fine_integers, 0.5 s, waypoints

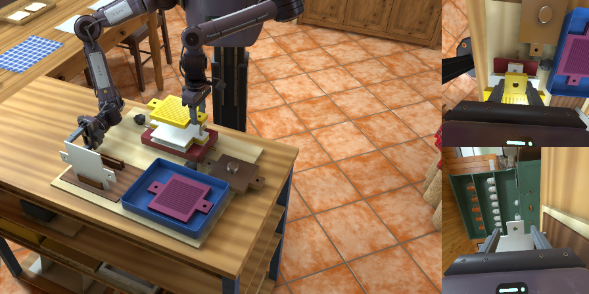R 585 -462 98, 94 -35 -1, -1 0 -100, 66. L 452 -55 163, 0 0 -100, 94 -35 0, 44. Base. Camera 1584 166 1052, -74 -10 -67, -11 99 -2
58522,-46204,9828,-10240,14732,-14631,6607,45169,-5516,16307,-25799,-17878,-37,4371,0,0,0

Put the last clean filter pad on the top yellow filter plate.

60488,-46988,9773,-10242,14733,-14631,6607,45105,-5463,12015,-25836,-17905,37,3271,-1,-5,-2
